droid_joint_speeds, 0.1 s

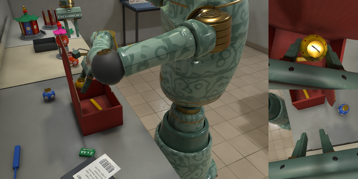R joints 112 38 -104 74 -83 97 -106, 556 -186 271, -13 40 -91, 95 33 1, 30. L joints 87 20 -95 107 87 -115 -33, 502 66 132, 47 16 -87, 33 -94 1, 56. Torso joints 309. Base. Camera 342 813 599, -7 -83 -55, -100 8 0

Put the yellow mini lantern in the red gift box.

[0.00, 0.00, 0.00, 0.00, 0.00, 0.00, 0.00, 0.73, -0.08, -0.01, -0.03, -0.03, -0.12, 0.06, -0.02, 0.54, 0.000, 0.000, 0.000, 0.00]
